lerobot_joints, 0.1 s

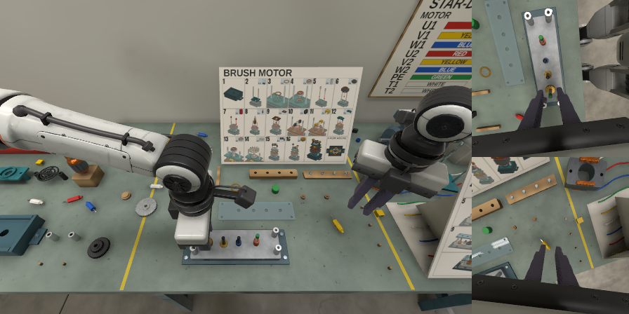R joints 69 66 -70 121 83 -94 83, 380 -290 102, 0 0 -100, -50 -87 0, 22. L joints 94 25 -106 123 85 -76 7, 321 68 67, 0 0 -100, -100 0 0, 31. Torso joints 382. Base. Head 0 48. Camera 149 0 529, 67 0 -74, 0 -100 0
{"right_j1.pos": 68.7, "right_j2.pos": 66.3, "right_j3.pos": -70.5, "right_j4.pos": 121.1, "right_j5.pos": 82.7, "right_j6.pos": -94.2, "right_j7.pos": 83.1, "right_grip.pos": 17, "left_j1.pos": 94.1, "left_j2.pos": 25.5, "left_j3.pos": -106.4, "left_j4.pos": 122.6, "left_j5.pos": 85.1, "left_j6.pos": -75.9, "left_j7.pos": 7.3, "left_grip.pos": 24, "t1.pos": 381.9, "forward.pos": 0.0, "left.pos": 0.0, "turn_left.pos": 0.0, "pan.pos": 0.0, "tilt.pos": 48.0}

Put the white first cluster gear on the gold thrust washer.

{"right_j1.pos": 68.9, "right_j2.pos": 66.2, "right_j3.pos": -70.3, "right_j4.pos": 121.1, "right_j5.pos": 82.9, "right_j6.pos": -94.4, "right_j7.pos": 83.2, "right_grip.pos": 17, "left_j1.pos": 98.0, "left_j2.pos": 27.4, "left_j3.pos": -104.2, "left_j4.pos": 122.8, "left_j5.pos": 90.4, "left_j6.pos": -77.6, "left_j7.pos": 4.5, "left_grip.pos": 31, "t1.pos": 380.5, "forward.pos": -0.2, "left.pos": 0.0, "turn_left.pos": 0.0, "pan.pos": -0.1, "tilt.pos": 48.0}
